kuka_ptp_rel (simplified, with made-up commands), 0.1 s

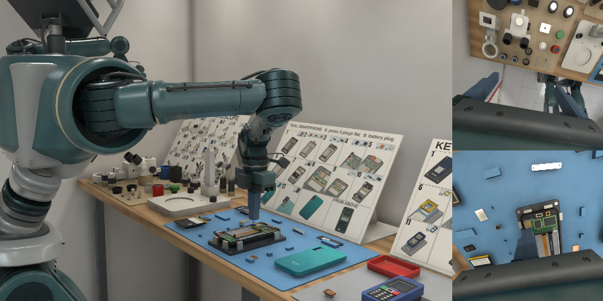R joints 97 38 -116 101 -88 68 -118, 456 -168 55, 0 1 -100, -1 -100 -1, 0. L joints -6 110 19 105 113 -96 21, 366 430 295, 0 0 -100, 0 -100 0, 110. Torso joints 341. Base. Camera -279 -1026 415, 59 79 -17, 80 -60 1

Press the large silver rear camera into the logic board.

R: PTP_REL {A1 -0.64, A2 -1.90, A3 0.41, A4 -1.22, A5 0.03, A6 -0.06, A7 0.77}
R: GRIP(20.0)
L: PTP_REL {A1 0.09, A2 -0.03, A3 -0.01, A4 0.08, A5 -0.02, A6 -0.04, A7 0.06}
